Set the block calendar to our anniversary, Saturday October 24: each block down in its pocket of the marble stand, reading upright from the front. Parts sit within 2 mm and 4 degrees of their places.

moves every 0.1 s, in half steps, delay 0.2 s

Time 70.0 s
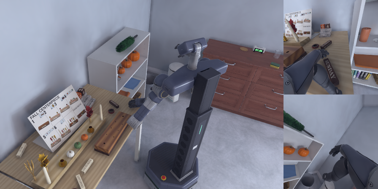C538 R601758743466575557469434569071t515504625i524589625m506590625r490540566l479539560e641805662 L510829630480584551598515513096t515523617i521383617m504383619r488382615l472385595e506795543

hold
Lt500492505i500507505m500508505r500510506l500508506
Lt500488506i500511507m500512506r500513506l500511508
Li500512507m500512506r500514505l500511507
Lt500487503i500515504m500512502r500513502l501510506
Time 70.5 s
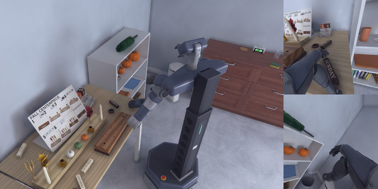C538 R601758743466575557469434569071t515504625i524589625m506590625r490540566l479539560e641805662 L510830630480584551598515513096t515523618i521384618m504384620r488383616l472387596e506795542

Lt500496501i500513502m500499500r500512501l501507504
Lt500502499i500510500r500501500
Lt499504498i500504500m500502500r500501500l500504502
Lt499494501i500501501m500507501r500503501
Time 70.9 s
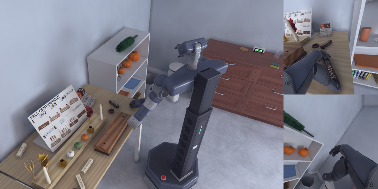C538 R601758743466575557469434569071t515504625i524589625m506590625r490540566l479539560e641805662 L510829630480584551598515513096t516512623i521402625m504395625r488399621l472400605e506795542

L503500499t500483504i500506502m500510502
Lt500475504i500511501m500510501r500505501l500501501
Lt500477504i500510501
Lt498480503m501511500
